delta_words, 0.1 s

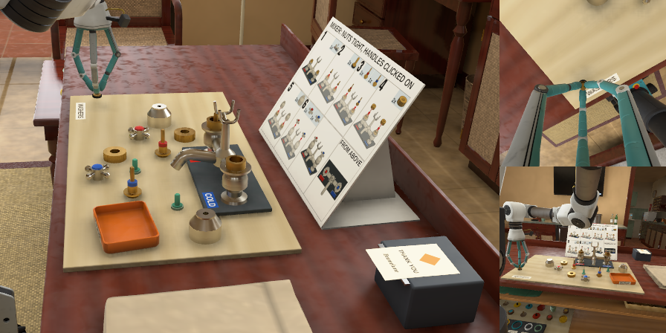R -328 569 1485, 0 100 0, -78 0 -63, 6, tips 0 -9 199, 9 5 199, -8 4 199. Base. Camera 626, 3 45 89, 100 -6 0

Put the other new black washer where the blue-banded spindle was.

R right 1 up 8 tipaway 0 close 6t500505498i495496498m505497498 B500500500
